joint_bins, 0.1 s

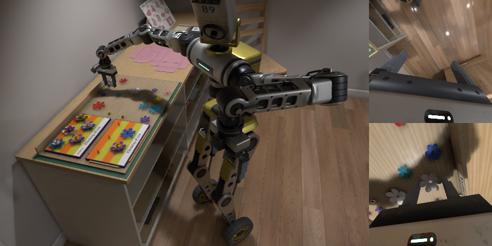R joints 79 77 -107 48 -72 68 -65, 349 -668 65, 0 0 -100, 54 -84 0, 55. L joints 12 115 0 108 117 -94 16, 323 429 349, 0 0 -100, 0 100 0, 110. Torso joints 465. Base. Camera 690 855 949, -37 -68 -63, -86 51 -4

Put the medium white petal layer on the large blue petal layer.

132 135 130 153 117 128 146 127 128 128 128 128 128 128 128 255 128 128 128 128
